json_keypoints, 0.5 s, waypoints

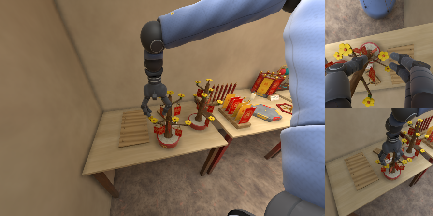R 597 -87 348, 0 -1 -100, 25 97 -1, 59, tips 0 -41 176, 15 40 178, -15 40 178. Base. Head -12 37. Camera 140 -22 726, 78 -17 -60, -21 -98 0
{"arm": {"points": [597.7, -85.0, 467.8, 587.7, -124.7, 348.3, 607.3, -48.4, 347.3], "thumb": [0.0, -41.3, 176.3], "index": [15.2, 40.2, 177.8], "middle": [-15.2, 39.6, 177.6]}, "base": [0.0, 0.0, 0.000], "head": [-0.211, 0.645]}

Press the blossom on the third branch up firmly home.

{"arm": {"points": [610.8, -73.6, 437.8, 593.8, -109.7, 317.9, 627.0, -38.2, 317.6], "thumb": [0.0, -41.5, 176.3], "index": [15.2, 40.3, 177.7], "middle": [-15.2, 39.9, 177.4]}, "head": [-0.209, 0.645]}
